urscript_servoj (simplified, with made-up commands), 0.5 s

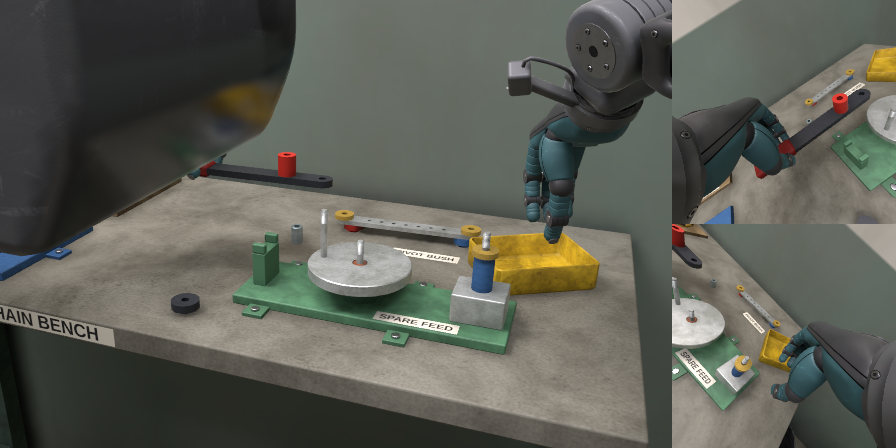R joints 19 65 -34 124 44 -61 32, 475 -257 125, 0 0 -100, 95 30 0, 38, tips 15 21 124, 21 73 125, 4 74 125, -12 74 121. L joints 66 58 -87 123 37 -58 72, 492 146 132, 0 -15 -99, -99 14 -2, 20, tips 15 -29 124, 20 -65 125, 2 -62 125, -13 -60 121. Torso joints 462. Base. Camera -218 -278 383, 87 31 -38, 34 -94 1
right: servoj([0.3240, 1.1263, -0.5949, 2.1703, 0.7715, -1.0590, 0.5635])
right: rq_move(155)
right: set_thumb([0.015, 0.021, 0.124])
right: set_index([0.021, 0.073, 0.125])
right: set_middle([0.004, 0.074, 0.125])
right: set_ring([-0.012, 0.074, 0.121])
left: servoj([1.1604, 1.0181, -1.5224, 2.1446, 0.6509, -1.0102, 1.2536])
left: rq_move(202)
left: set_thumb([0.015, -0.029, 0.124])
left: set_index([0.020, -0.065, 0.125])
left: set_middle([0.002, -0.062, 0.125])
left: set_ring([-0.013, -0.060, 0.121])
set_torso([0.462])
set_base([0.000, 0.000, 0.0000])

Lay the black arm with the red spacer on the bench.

right: servoj([0.3238, 1.1278, -0.5942, 2.1705, 0.7725, -1.0590, 0.5630])
right: rq_move(154)
right: set_thumb([0.015, 0.020, 0.124])
right: set_index([0.021, 0.074, 0.125])
left: servoj([1.1340, 1.1072, -1.5150, 1.9510, 0.7771, -0.7853, 1.0296])
left: rq_move(241)
left: set_thumb([0.020, -0.077, 0.097])
left: set_index([0.020, -0.035, 0.112])
left: set_middle([0.004, -0.046, 0.117])
left: set_ring([-0.012, -0.054, 0.119])
